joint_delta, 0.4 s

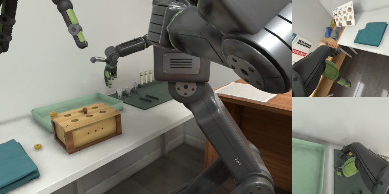R joints 68 64 -87 104 40 -85 106, 480 -402 865, 0 0 -100, 53 -85 -1, 33, tips 15 23 124, 24 71 125, 7 70 125, -10 41 66, -21 40 59. L joints 103 122 -53 128 99 -99 26, 202 480 1175, -1 0 -100, -94 -34 1, 96, tips 15 12 123, 21 -106 124, 4 -106 125, -13 -107 122, -28 -104 102. Torso joints 435. Base. Camera -26 768 1192, 22 -92 -31, -97 -22 -3

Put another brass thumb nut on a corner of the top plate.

R459557515400505595461501i500500500m500501500r500500500l500500500 B500500500
